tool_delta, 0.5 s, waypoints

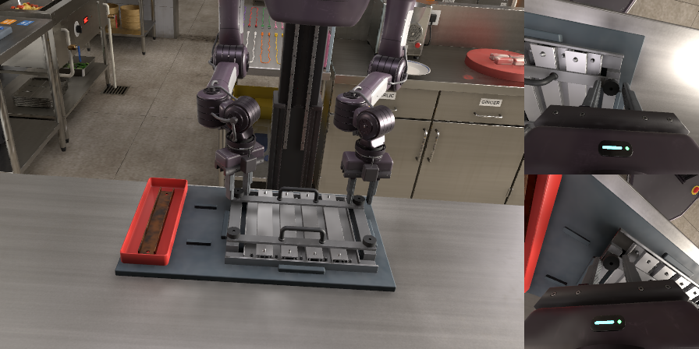R -14 672 1011, 0 100 0, 79 0 61, 39. L 286 671 1006, 0 100 0, 100 0 6, 39. Base. Camera 739, 3 52 85, 100 -7 0

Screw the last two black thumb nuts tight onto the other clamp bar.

R501500500500499488461 L499500500500500489461 B500500500
